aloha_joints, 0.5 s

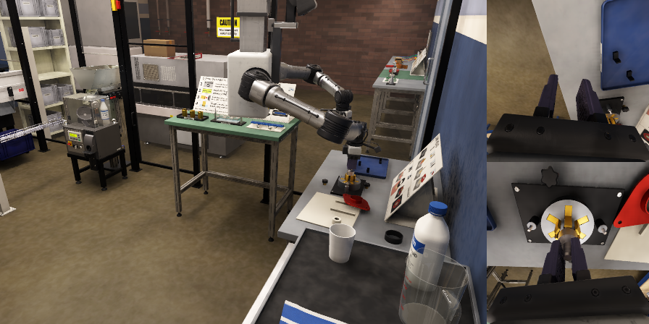R joints 74 30 -99 100 72 -76 74, 480 -101 114, 0 0 -100, -1 -100 0, 13. L joints 78 56 -96 117 76 -78 -63, 441 259 178, 0 -1 -100, 82 -58 1, 30. Torso joints 469. Camera 276 -1651 746, -17 91 -39, 98 19 1
[1.354, 0.981, -1.678, 2.044, 1.328, -1.366, -1.091, 0.32, 1.285, 0.522, -1.734, 1.753, 1.265, -1.323, 1.299, 0.14, 0.469]

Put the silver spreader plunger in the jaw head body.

[1.354, 0.980, -1.678, 2.044, 1.328, -1.366, -1.091, 0.32, 1.268, 0.516, -1.740, 1.736, 1.250, -1.309, 1.294, 0.00, 0.469]
